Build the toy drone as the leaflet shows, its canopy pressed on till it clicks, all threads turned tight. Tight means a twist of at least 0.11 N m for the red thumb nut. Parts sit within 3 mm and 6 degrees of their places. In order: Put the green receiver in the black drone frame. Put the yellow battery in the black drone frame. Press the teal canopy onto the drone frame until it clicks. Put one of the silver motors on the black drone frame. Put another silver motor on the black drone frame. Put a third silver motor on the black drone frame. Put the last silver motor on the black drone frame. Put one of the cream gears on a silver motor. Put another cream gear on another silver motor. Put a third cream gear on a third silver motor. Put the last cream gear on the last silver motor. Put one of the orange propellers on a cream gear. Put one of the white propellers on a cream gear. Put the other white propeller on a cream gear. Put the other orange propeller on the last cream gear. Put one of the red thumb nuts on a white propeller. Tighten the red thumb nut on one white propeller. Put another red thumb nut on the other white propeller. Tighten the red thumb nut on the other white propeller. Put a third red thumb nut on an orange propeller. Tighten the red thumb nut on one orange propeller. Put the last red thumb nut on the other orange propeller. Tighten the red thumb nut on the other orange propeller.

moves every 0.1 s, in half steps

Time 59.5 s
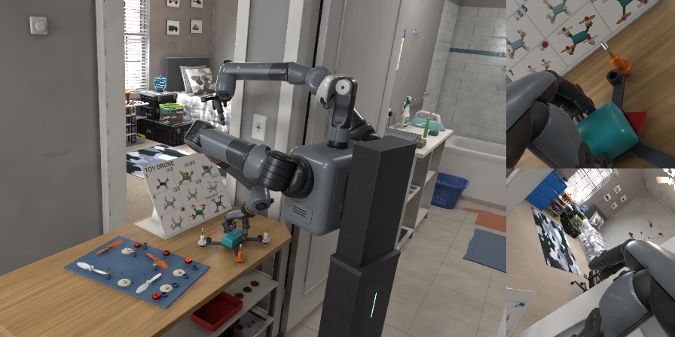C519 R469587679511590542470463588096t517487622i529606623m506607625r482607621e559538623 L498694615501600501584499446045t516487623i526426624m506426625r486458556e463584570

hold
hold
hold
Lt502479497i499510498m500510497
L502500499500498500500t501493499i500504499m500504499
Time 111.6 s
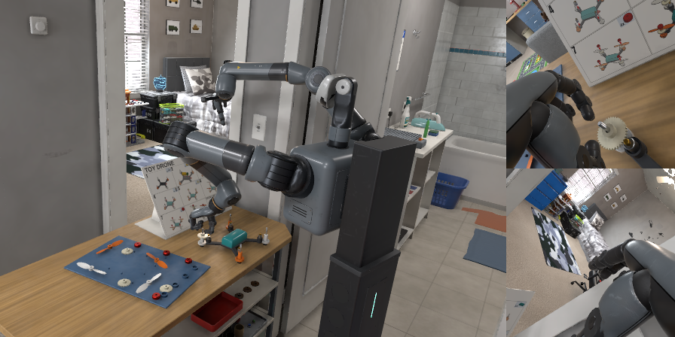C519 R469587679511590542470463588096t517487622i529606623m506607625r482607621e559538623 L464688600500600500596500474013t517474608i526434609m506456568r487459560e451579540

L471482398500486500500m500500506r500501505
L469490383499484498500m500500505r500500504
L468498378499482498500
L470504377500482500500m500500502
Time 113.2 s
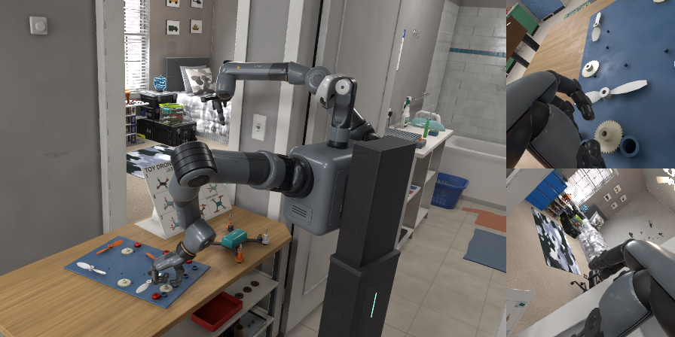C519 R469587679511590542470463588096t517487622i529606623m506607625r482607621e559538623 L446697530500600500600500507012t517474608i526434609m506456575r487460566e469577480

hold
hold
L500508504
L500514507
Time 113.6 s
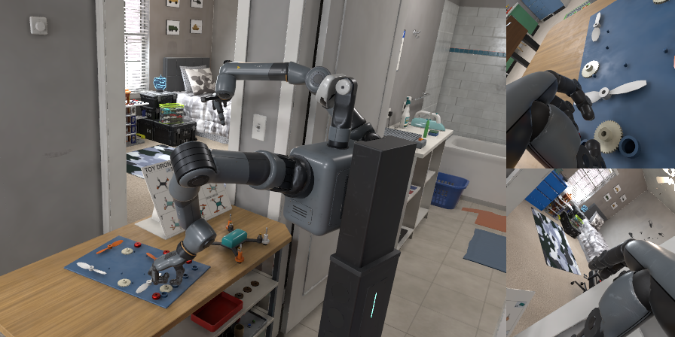C519 R469587679511590542470463588096t517487622i529606623m506607625r482607621e559538623 L446697530500600500600500507012t517474608i526434609m506456575r487460566e468577481

L498518508501500502500
L499520506
L499518503e485512514
L501514502e492512505
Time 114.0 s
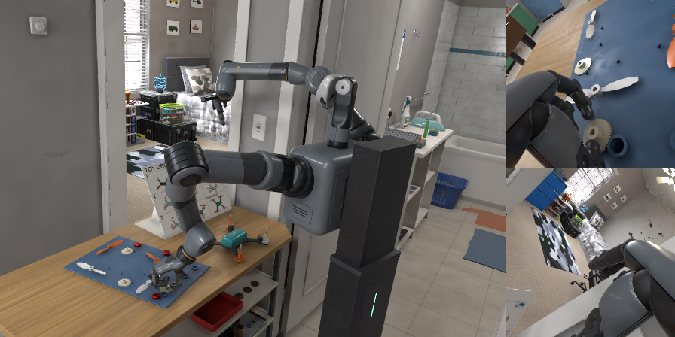C519 R469587679511590542470463588096t517487622i529606623m506607625r482607621e559538623 L446701532500600500600500507012t517474608i526434609m506456575r487460566e463579485

L502510499e494508506
L500508500
L498506501
hold
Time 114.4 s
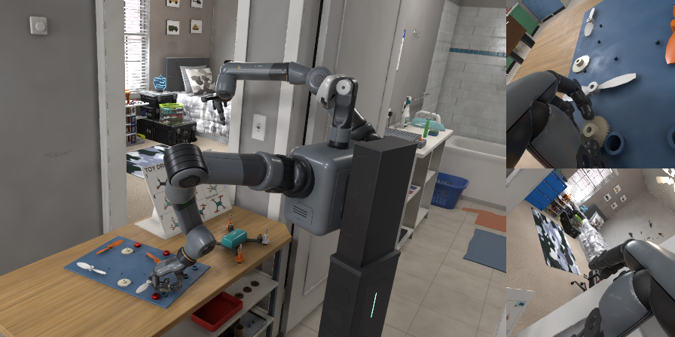C519 R470587679511590542470463588096t517487622i529606623m506607625r482607621e559538623 L446703531499600500600501507012t517473607i526434609m506456575r487460566e462580486

hold
L498504501t500498501i500503500
L498502501t500496501i500505500
hold
Li500505500
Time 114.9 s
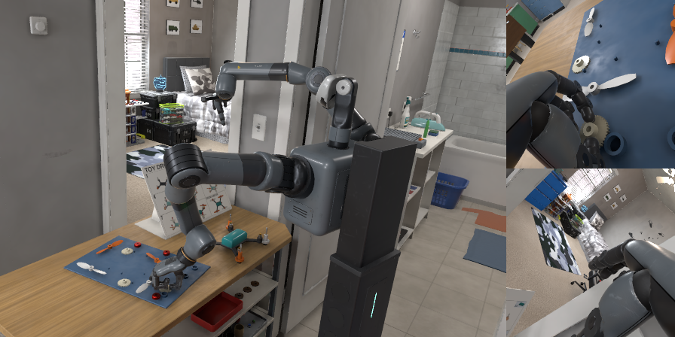C519 R469587679511590542470463588096t517487622i529606623m506607625r482607621e559538623 L446703531500600500600500507007t517470607i525438609m506456575r487460566e463580486

Li500505500
Lt500499500i500499500
Lt500498500
L502502499t500502501i500501500
Lt500501500i500504499m500500499
L500498500t500498499i499506498m500500497r500500497
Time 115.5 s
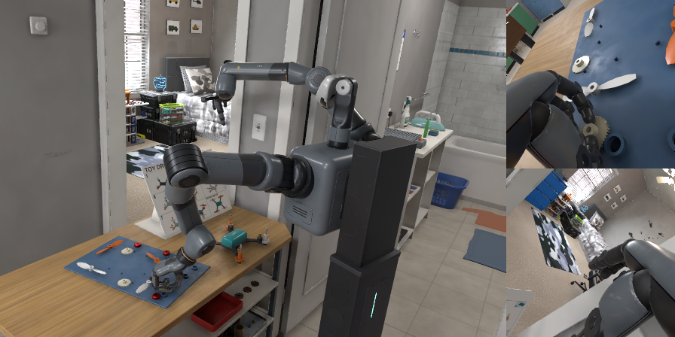C519 R469587679511590542470463588096t517487622i529606623m506607625r482607621e559538623 L446703531499600500600501507005t518469607i525440609m506456575r487460566e462580486

L500486500
L500468504t501496499i500504499m500500497r500500497
L503450517m500500497r500500497
L505440535t501496499m500500497r500500497
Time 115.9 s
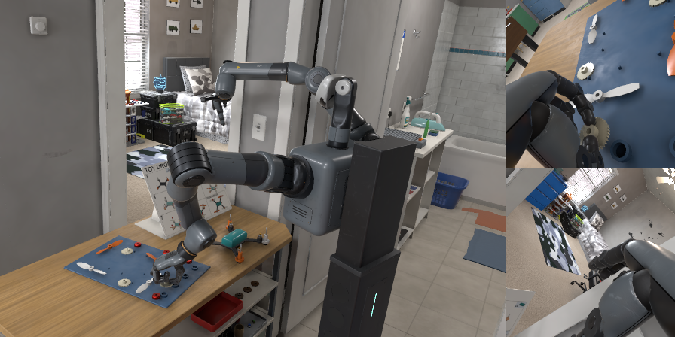C519 R469587679511590542470463588096t517487622i529606623m506607625r482607621e559538623 L446696533499600500600501507003t517469607i525442609m506456571r487460563e467577482

L507438564t501495499m500500497r500500497
L510442588i500504498m500500497r500500497
L520452603502500499500
L531460606i500505498m500500497r500499498
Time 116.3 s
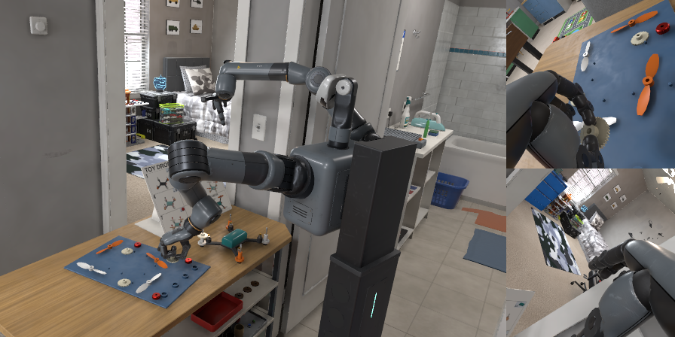C519 R469587679511590542470463588096t517487622i529606623m506607625r482607621e559538623 L449684551500600501600500507003t517468607i525442609m506456567r487460559e463577486

L548466602
L566470593e449506603
L582478578m500499498r500499499
L595484565
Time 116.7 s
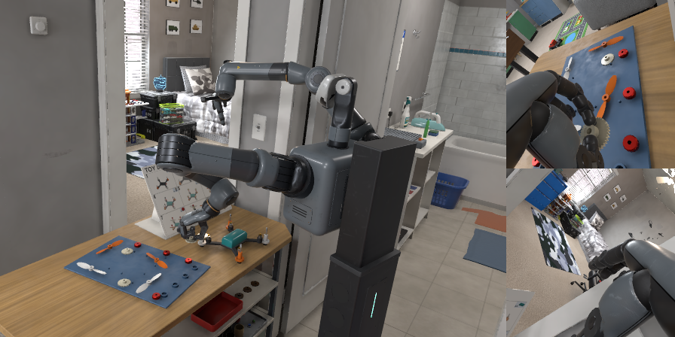C519 R469587679511590542470463588096t517487622i529606623m506607625r482607621e559538623 L462677570499600500600501507003t517468607i525442609m506456565r487458558e452579508

L606492552501498497500
L612496538
L614502527
L613506521e513536634
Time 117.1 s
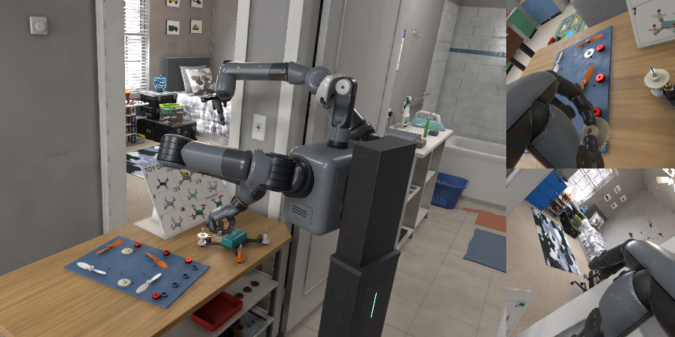C519 R469587679511590542470463588096t517487622i529606623m506607625r482607621e559538623 L486676579500600500600500507003t517468607i525442609m506455564r487458557e449587535

L599512515e529518633
L580518511e539514615
L549528507e534506580
L521530503e523496547
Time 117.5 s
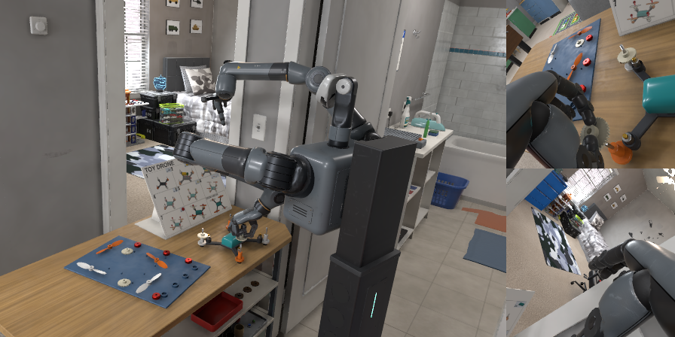C519 R469587679511590542470463588096t517487622i529606623m506607625r482607621e559538623 L503680582499600500600501507003t517468607i525442609m506455564r487458557e456591560

L504520500e510494520
hold
hold
hold
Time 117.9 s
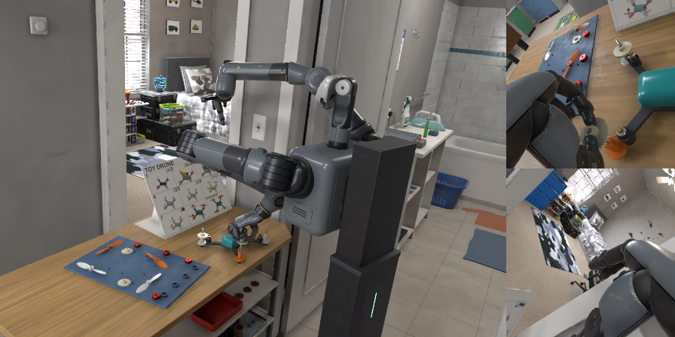C519 R469587679511590542470463588096t517487622i529606623m506607625r482607621e559538623 L503682582500600500600500507003t517468607i525442609m506455564r487458557e458590563

L501502497500502500500
L498506494
L496510493
L494510494
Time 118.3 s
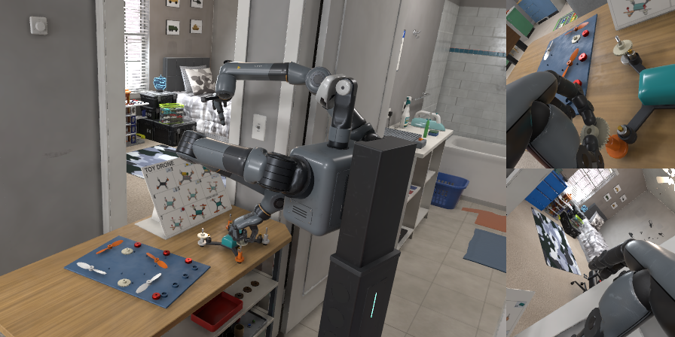C519 R469587679511590542470463588096t517487622i529606623m506607625r482607621e559538623 L503684581500600500600500506003t517468607i525442609m506455564r487458557e458591562

L495510496
L496510498
L499510498
L500508500
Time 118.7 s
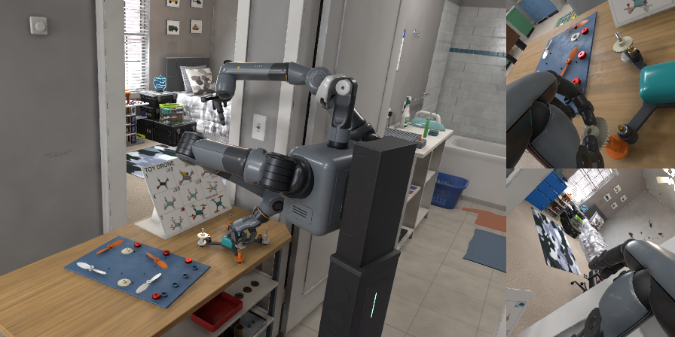C519 R469587679511590542470463588096t517487622i529606623m506607625r482607621e559538623 L502686580500600500600500507003t517468607i525442609m506455564r487458557e457592562

L500504500
hold
hold
L502506499
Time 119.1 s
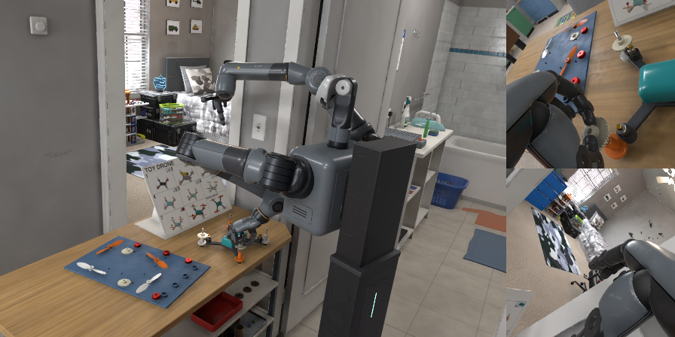C519 R469587679511590542470463588096t517487622i529606623m506607625r482607621e559538623 L502686580500600500600500507003t517468607i525442609m506455564r487458557e457592562

L502514499
L501518502
L501518502
L500516500501500502500
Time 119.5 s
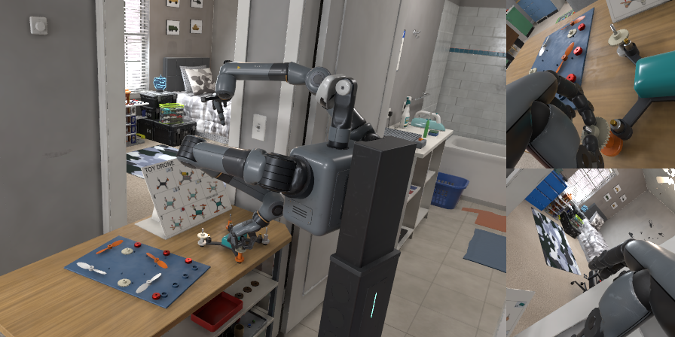C519 R469587679511590542470463588096t517487622i529606623m506607625r482607621e559538623 L503690580500600500600500507003t517468607i525442609m506455564r487458557e458595563

L500514500
L500512500
L500508500
hold
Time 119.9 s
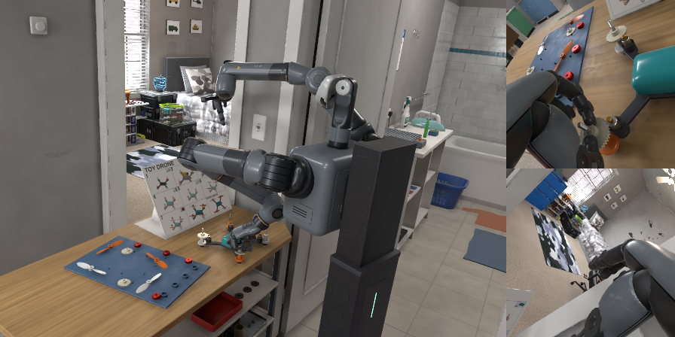C519 R469587679511590542470463588096t517487622i529606623m506607625r482607621e559538623 L503692580499600500600500507003t517468607i525442609m506455564r487458557e459597564

hold
L500502500t500498499i500502499
Lt500501500i500501500
Li500499500
L500500500t500502500i500498500
L500498500t500502500i500497500
L500492500t500503500i500497500
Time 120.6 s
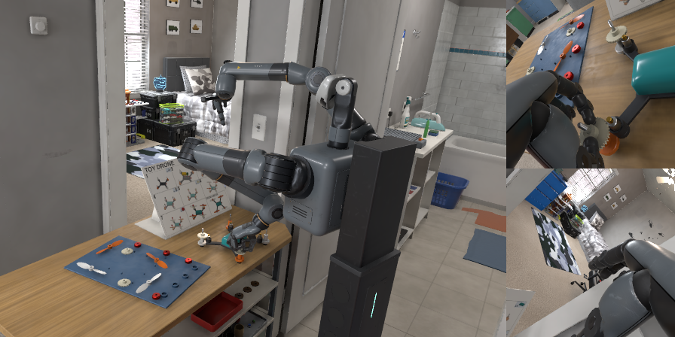C519 R469587679511590542470463588096t517487622i529606623m506607625r482607621e559538623 L502692580500600500600500507007t517471607i525440609m506455564r487458557e459597564

L500474500t500504500i500494500m500501504r500501503
L493458500t500502501m500500506r500501505
L460458499500504500500m500500506r500501505
L422466500500510500500m500500506r500501506
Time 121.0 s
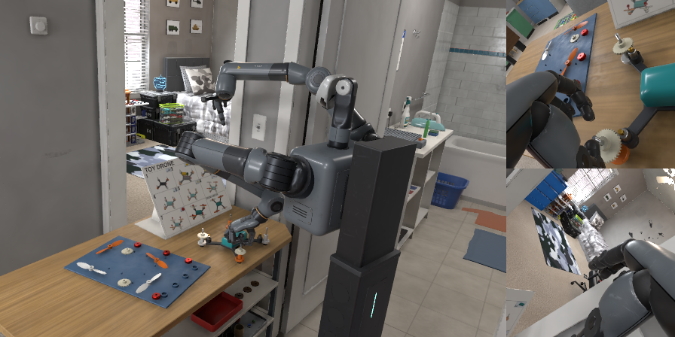C519 R469587679511590542470463588096t517487622i529606623m506607625r482607621e559538623 L499685581499600500600501505012t517474608i526434609m506455569r487459561e456589559

L392478502500514500500m500501505r500501505
L377486500498518501500m500501504
L371492501498520501500
L371496501498520501500
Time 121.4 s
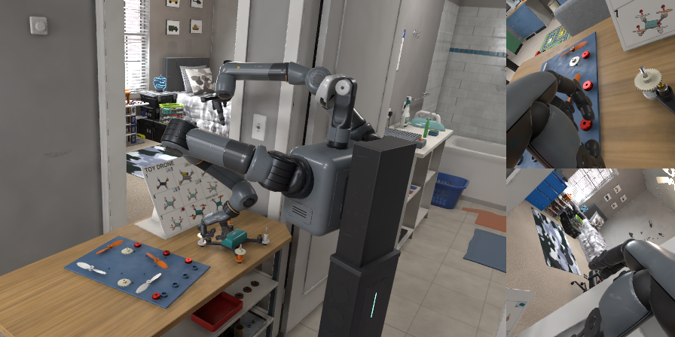C519 R469587679511590542470463588096t517487622i529606623m506607625r482607621e559538623 L473682581500600500600500493012t517474608i526434609m506457574r487460566e451575534

L372498500498518501500
L374502499501518502500
L374506499501520502500e507504429
L372508500498520501500e505510445
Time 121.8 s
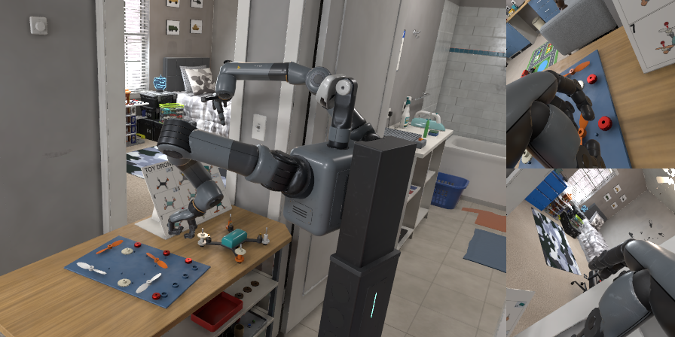C519 R469587679511590542470463588096t517487622i529606623m506607625r482607621e559538623 L446683581500600500598500478012t517474608i526434609m506457574r487460566e453572515

L372512500498520501500
L375516501500520500500e500516481
L378520501500518500500e494522499
L381524502501516502500
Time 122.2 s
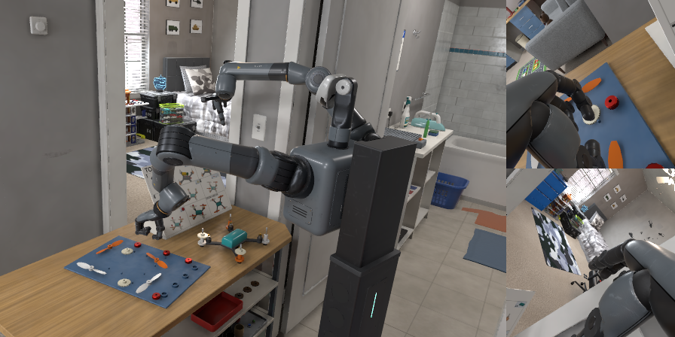C519 R469587679511590542470463588096t517487622i529606623m506607625r482607621e559538623 L418687581501600499593499464012t517474608i526434609m506457574r487460566e452576511

L393530503501514502500
L415538504500510500500
L451542505500506500500e490536525
L483540503503502501500e492534514
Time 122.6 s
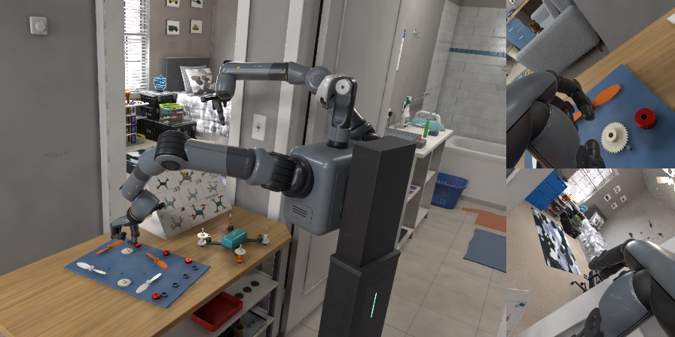C519 R469587679511590542470463588096t517487622i529606623m506607625r482607621e559538623 L399695582500600499590499456012t517474608i526434609m506457574r487460566e450582518

L498526501e496518509
Le499506503
hold
hold
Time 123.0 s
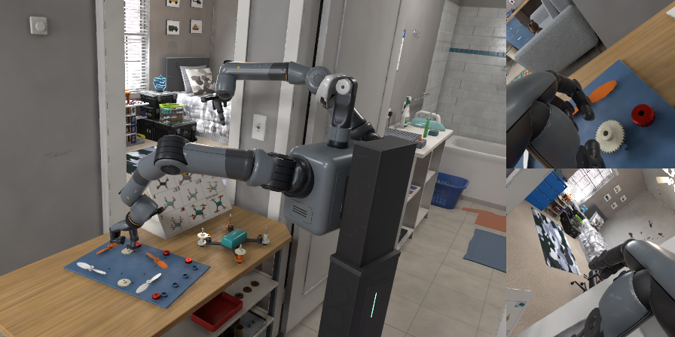C519 R469587679511590542470463588096t517487622i529606623m506607625r482607621e559538623 L399698582500600501590500456012t517474608i526434609m506457574r487460566e449585519

L504508507
L505516508498500501500
L504518510
L505518508
